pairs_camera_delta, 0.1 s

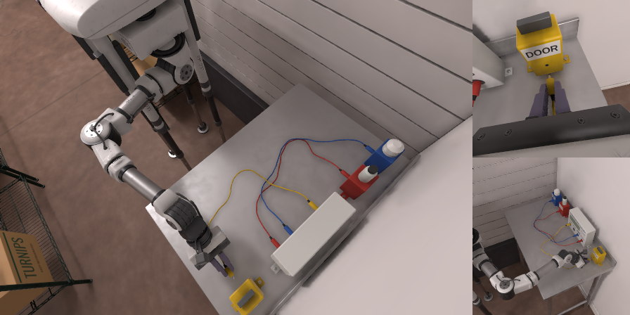R -27 325 687, 53 79 32, -77 60 -21, 13. Base. Camera 803, -10 -42 -90

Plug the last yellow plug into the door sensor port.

position x=+4 y=+3 z=-3 rotation rx=+0.3 ry=-0.8 rz=-0.2 grip=-13
